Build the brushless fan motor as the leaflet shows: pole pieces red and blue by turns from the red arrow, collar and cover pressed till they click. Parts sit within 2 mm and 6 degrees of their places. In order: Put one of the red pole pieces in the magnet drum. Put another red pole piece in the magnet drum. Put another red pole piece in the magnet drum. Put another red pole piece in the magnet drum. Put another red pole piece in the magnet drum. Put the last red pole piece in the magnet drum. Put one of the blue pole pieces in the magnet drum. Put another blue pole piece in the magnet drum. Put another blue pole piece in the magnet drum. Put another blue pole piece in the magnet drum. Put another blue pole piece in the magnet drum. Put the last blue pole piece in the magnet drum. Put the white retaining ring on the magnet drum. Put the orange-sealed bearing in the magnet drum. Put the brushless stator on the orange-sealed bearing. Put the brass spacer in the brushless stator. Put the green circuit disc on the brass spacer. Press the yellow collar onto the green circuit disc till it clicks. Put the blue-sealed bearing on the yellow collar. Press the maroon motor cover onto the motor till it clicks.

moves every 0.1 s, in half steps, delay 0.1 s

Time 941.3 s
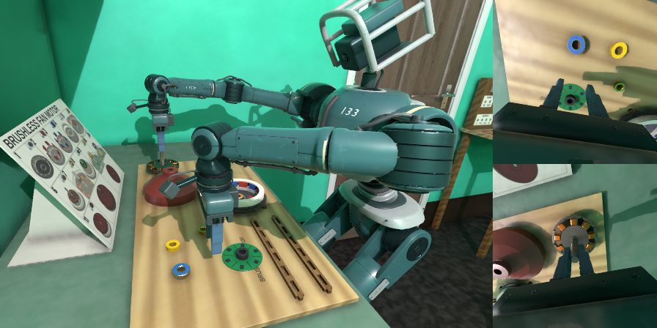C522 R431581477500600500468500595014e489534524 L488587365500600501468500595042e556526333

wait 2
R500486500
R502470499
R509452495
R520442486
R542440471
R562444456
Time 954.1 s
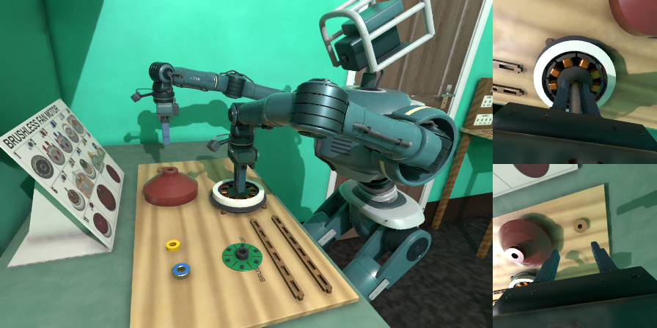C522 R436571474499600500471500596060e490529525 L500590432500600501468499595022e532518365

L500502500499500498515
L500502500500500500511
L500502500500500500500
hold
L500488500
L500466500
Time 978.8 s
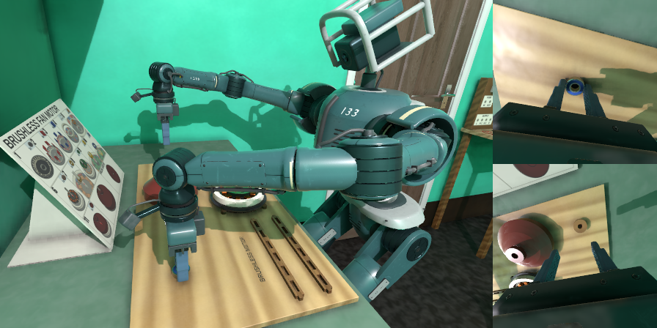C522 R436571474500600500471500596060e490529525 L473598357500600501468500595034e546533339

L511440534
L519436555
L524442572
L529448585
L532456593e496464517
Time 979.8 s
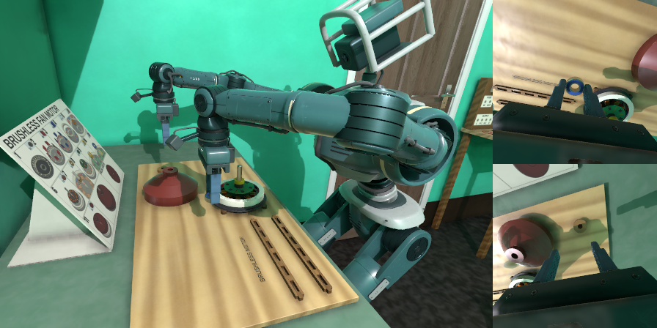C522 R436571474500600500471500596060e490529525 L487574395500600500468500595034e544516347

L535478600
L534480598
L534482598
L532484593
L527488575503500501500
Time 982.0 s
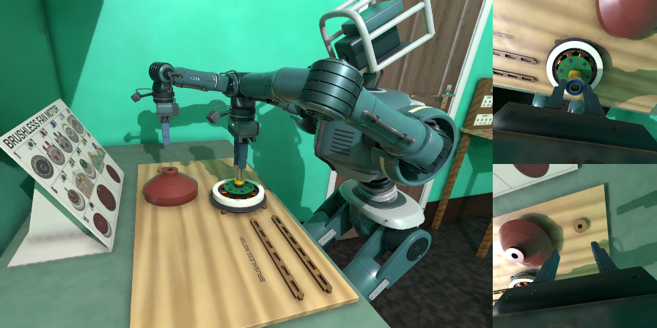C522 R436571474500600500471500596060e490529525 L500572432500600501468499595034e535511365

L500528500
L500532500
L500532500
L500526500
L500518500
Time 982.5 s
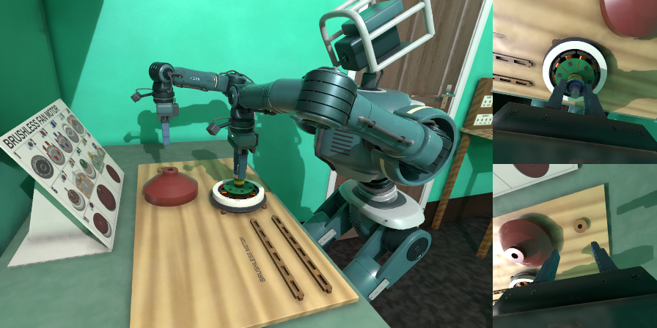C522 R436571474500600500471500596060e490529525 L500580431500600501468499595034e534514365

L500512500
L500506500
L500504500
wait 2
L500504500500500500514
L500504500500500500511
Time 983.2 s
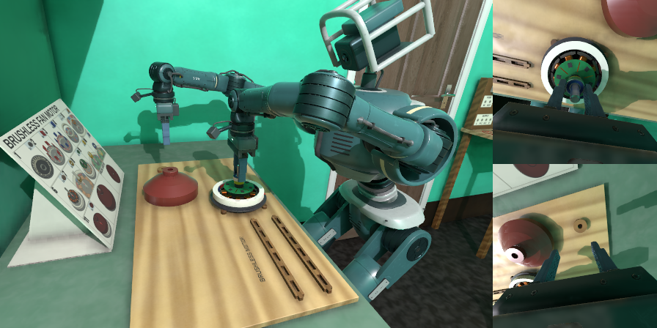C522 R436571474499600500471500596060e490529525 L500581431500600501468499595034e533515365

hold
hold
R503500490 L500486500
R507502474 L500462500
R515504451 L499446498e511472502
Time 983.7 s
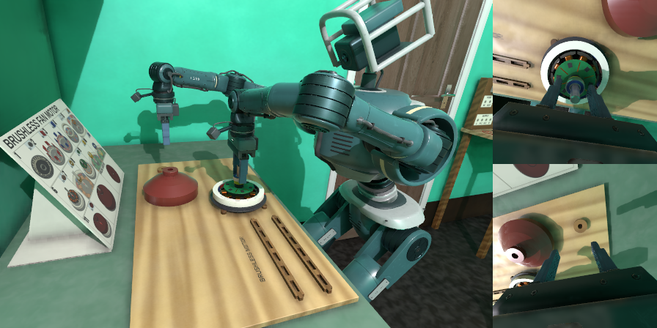C522 R436571472500600500471500596060e489529524 L500580432500600501468499595046e534514365

R523506431500498500500 L499444498500500500495e513470501
R528508416 L505458485
R530510411 L512474465
R528510412500498500500 L519490439
R527508414 L527500414
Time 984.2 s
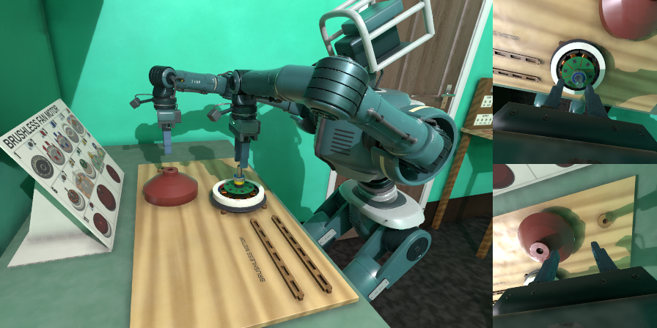C522 R443573452499600500469500595060e487530510 L502569426500600501468499595040e539509358

R524506424500498500500 L533508397
R519504443 L536512394e566512416
R510506466 L534516394e571514423
R503512486 L534518394
R500514496 L536520394
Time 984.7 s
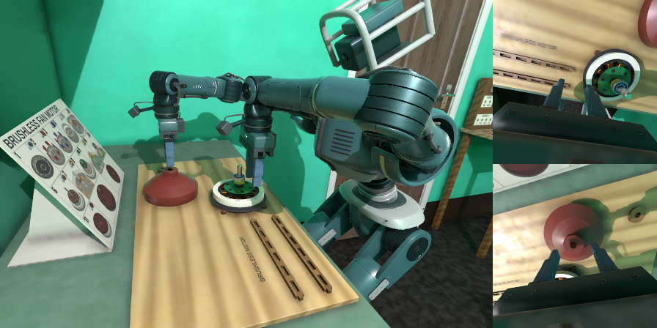C522 R447575437499600500468500595060e486530500 L510572399500600501468499595040e557514336

R500512500 L535520396
R501506502 L529518409
L524516429e557518469
L515510456
L505504481
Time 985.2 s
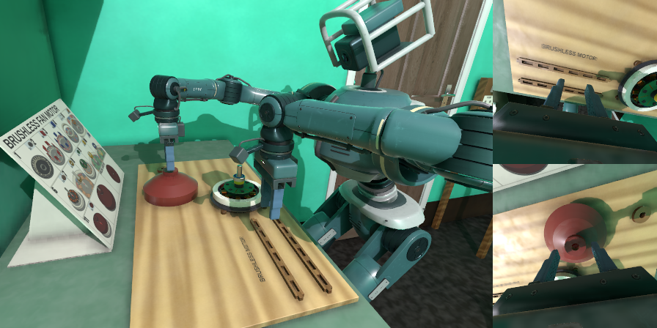C522 R448577437499600500468500595060e486531501 L517576377500600501468499595040e573520325

hold
L500500500
R500500500
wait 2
R500510500
R501520502
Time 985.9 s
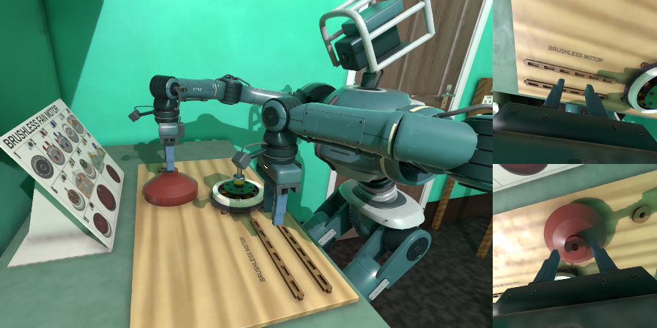C522 R448577437499600500468500595060e486531501 L518577374500600501468499595040e575521324

R501524502
R501520502
R500516500
R500512500
hold
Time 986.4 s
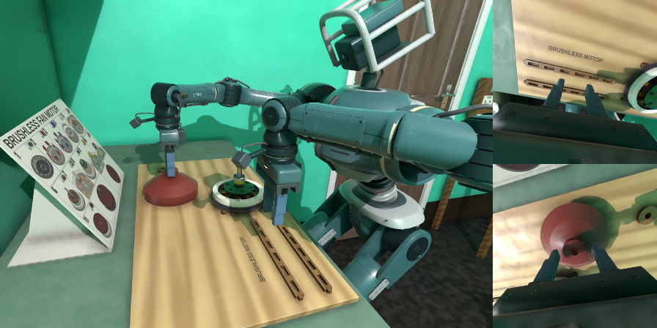C522 R448583437499600500468500595060e486534502 L518577374500600501468499595040e575521324

R500502500
R500500500500500500460
R500500500500500500460
R500500500500500500460
R500500500500500500460
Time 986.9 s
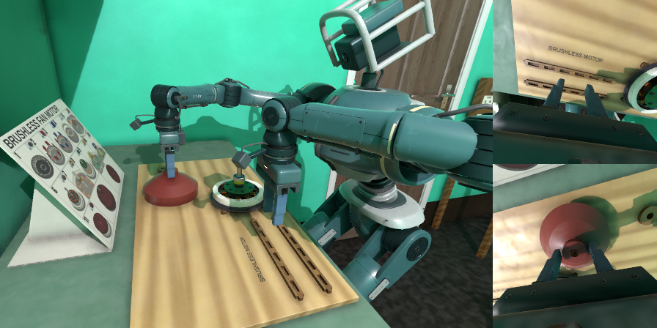C522 R448583437499600500468500595045e486534502 L518577374500600501468499595040e575521324

R500500500500500500490
R500500500500500500490
R500500500500500500490
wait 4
R502476499
R506448500
R520420496
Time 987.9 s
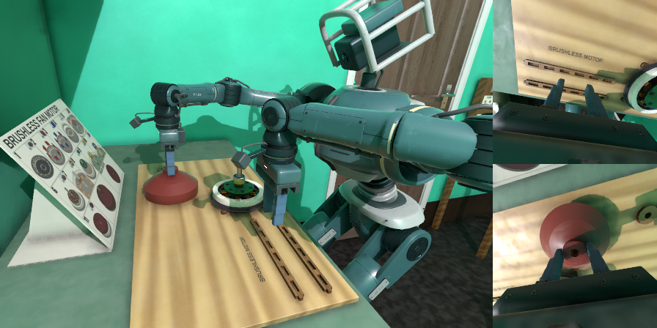C522 R448580437499600500468500595044e486533502 L518577374500600501468499595040e575521324

R536406494
R557408493
R574422493
R589436491e514450514
R596450488e518444512
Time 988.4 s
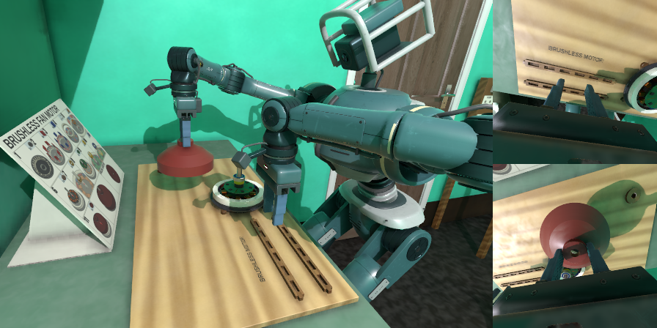C522 R462558435499600500468500595044e488522503 L518577374500600501468499595040e575521324

R604464487502500499500e516456509
R609478488
R607492488
R600502487
R577514489
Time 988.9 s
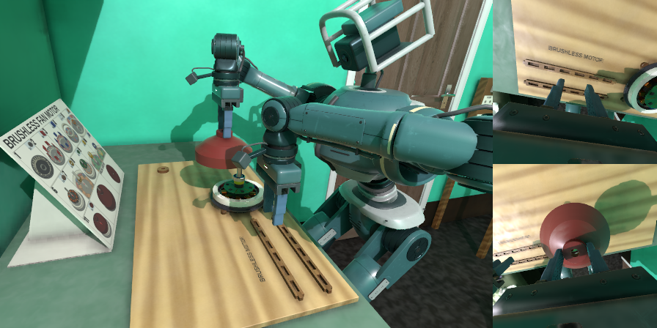C522 R492551432498600500468499595044e492512505 L518576374500600501468499595040e575521324

R546524493
R523546498
R508562499
R500564500e491524504
R498556501
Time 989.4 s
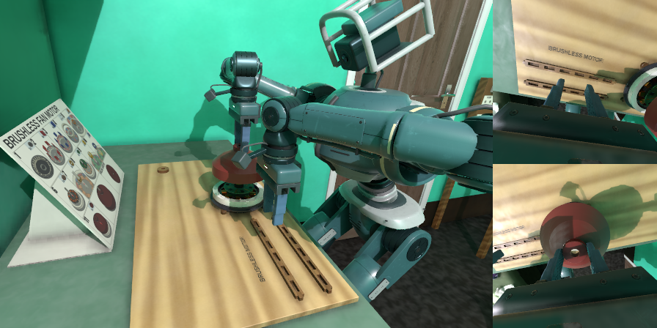C522 R499563430499600500468500595044e490517504 L518576374500600501468499595040e575521324

R500540500
R500522500
R500510500
R500508500
hold
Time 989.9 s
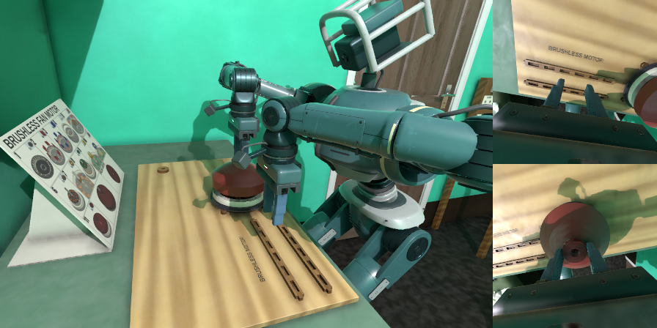C522 R499570430499600500468500595044e489519505 L518577374500600501468499595040e575521324

hold
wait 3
R500502500
R499504498
R499506498
R500508500
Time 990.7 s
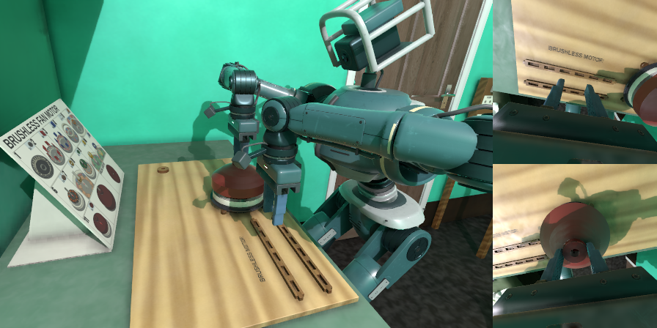C522 R499571430499600500468500595044e489520505 L518577374500600501468499595040e575521324

R501512502
R500514500
R500516500
R500520500
R500520500
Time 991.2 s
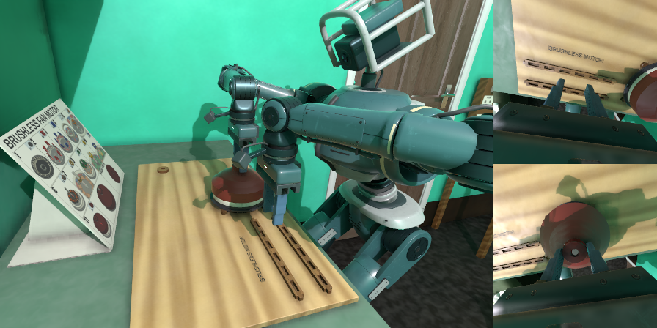C522 R499575430499600500468500595044e488521505 L518577374500600501468499595040e575521324

R500520500
R500518500
R500516500
R500512500
R500510500
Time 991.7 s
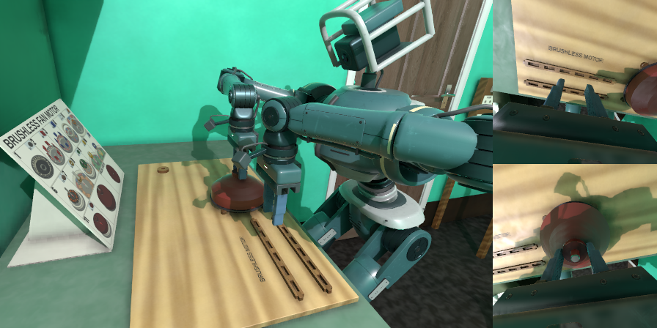C522 R498579430499600500468500595044e488524505 L518576374500600501468499595040e575521324

R500510500
R500512500
hold
hold
R500506500
R500502500
R500498500
R500496500
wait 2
R500496500502500499514
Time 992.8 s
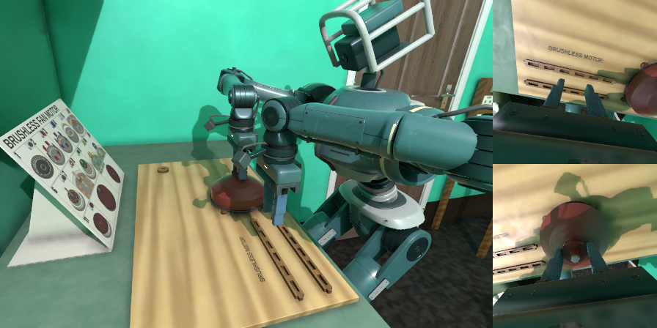C522 R498580430499600500468500595044e488524505 L518577374500600501468499595040e575521324

R500496500502500499510
hold
hold
R503490501
R503470501
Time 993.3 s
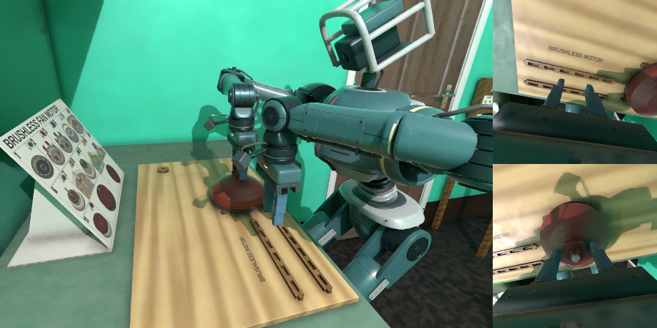C522 R499578430500600500468500595054e488524504 L518577374500600501468499595040e575521324

R501452502
R500442504e510466505
R499442515
R500448532
R498460556
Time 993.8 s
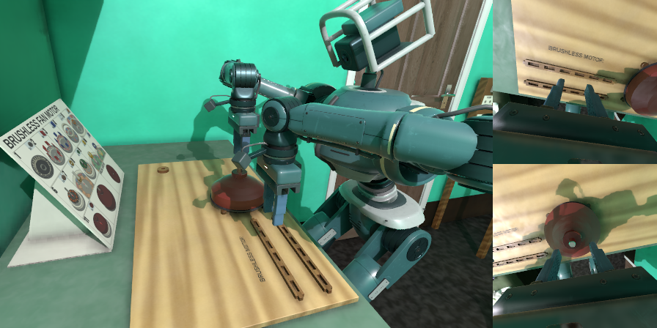C522 R499564434499600500468500595054e490517508 L518577374500600501468499595040e575521324

R499472580
R501482592
R501492596
R500500584e523510581
R499504565
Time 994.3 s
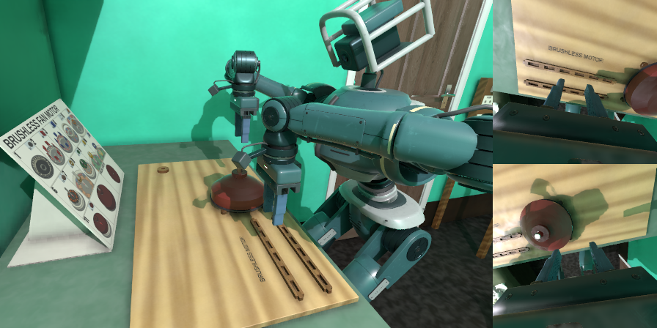C522 R499560455499600500468500595054e493518526 L518577374500600501468499595040e575521324

R500504539
R500502517
hold
hold
hold
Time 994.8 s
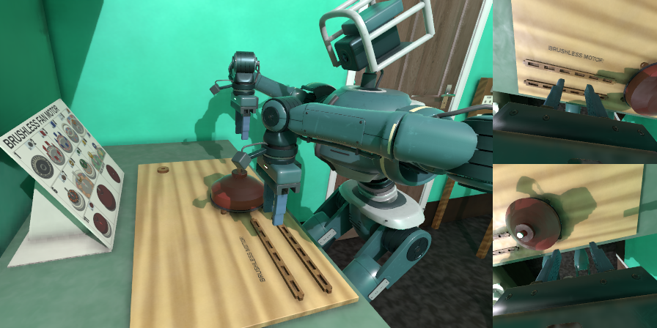C522 R499560462499600500468499595054e496520535 L518577374500600501468499595040e575521324

hold
hold
hold
hold
hold
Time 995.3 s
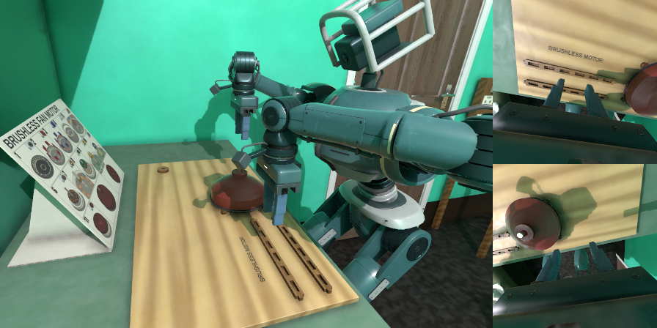C522 R499560462499600501468499595054e496520535 L518577374500600501468499595040e575521324

done
